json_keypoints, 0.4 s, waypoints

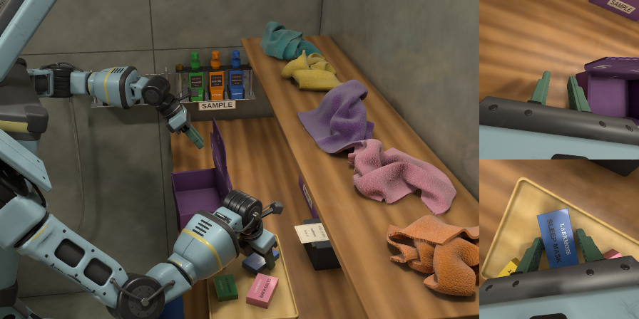R 598 -231 20, 33 14 -93, 37 -93 -1, 58. L 628 234 116, 51 -32 -80, -36 -92 14, 30. Base. Camera 76 -1160 937, 38 77 -51, 90 -44 1
{"right": {"points": [558.3, -248.6, 132.1, 583.7, -195.0, 20.7, 612.3, -267.9, 19.7]}, "left": {"points": [566.7, 272.4, 211.4, 618.7, 210.8, 119.0, 636.9, 257.0, 112.1]}, "base": [0.0, 0.0, 0.000]}

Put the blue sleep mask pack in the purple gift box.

{"right": {"points": [558.4, -248.7, 132.2, 585.0, -197.9, 20.8, 611.4, -265.2, 19.9]}}
